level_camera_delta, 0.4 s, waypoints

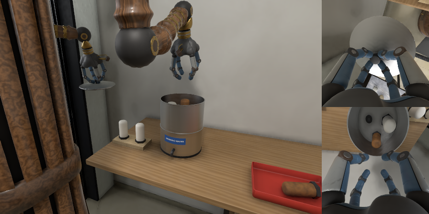R 127 126 924, 12 96 27, -44 -19 88, 59, tips 0 -39 179, 39 0 179, 0 39 179, -39 0 179. L -414 198 1174, 5 95 32, 61 23 -76, 27, tips 0 24 176, 23 0 176, 0 -23 176, -23 0 176. Camera 518, 0 31 95, 100 0 0

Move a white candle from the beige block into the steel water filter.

R376509575504498509501t500500500i500500500m500500500r500500500 L500499500500500500485t500478487i464496474m503535476r538498471
